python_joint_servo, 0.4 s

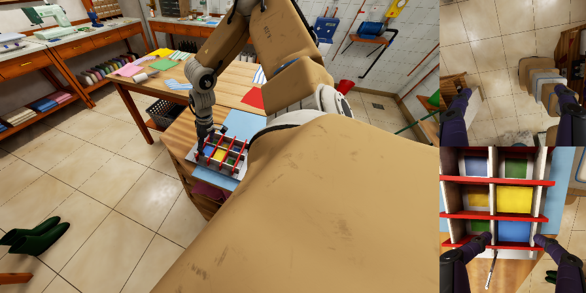R joints -50 133 19 121 -44 4 53, 305 -393 77, -1 0 -100, -11 99 0, 65, tips 0 -41 146, 0 41 147. L joints -18 146 36 111 -69 49 -122, 330 336 340, 0 0 -100, 0 -100 0, 126, tips 0 75 146, 0 -74 147. Torso joints 580. Base. Head -60 50. Camera 55 -67 565, 32 -55 -77, -87 -50 0
right.servo_j([-0.868, 2.318, 0.325, 2.119, -0.769, 0.076, 0.919])
right.gripper.move(0.065)
right.move_thumb(0.000, -0.041, 0.146)
right.move_index(0.000, 0.041, 0.147)
left.servo_j([-0.312, 2.554, 0.628, 1.931, -1.212, 0.861, -2.128])
left.gripper.move(0.126)
left.move_thumb(0.000, 0.075, 0.146)
left.move_index(0.000, -0.074, 0.147)
torso.move(0.580)
base.move(0.000, 0.000, 0.000)
head.move(-1.045, 0.874)

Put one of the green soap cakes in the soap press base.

right.servo_j([-0.720, 2.226, 0.232, 2.141, -0.830, 0.107, 0.816])
right.gripper.move(0.066)
left.servo_j([-0.311, 2.554, 0.628, 1.933, -1.212, 0.861, -2.127])
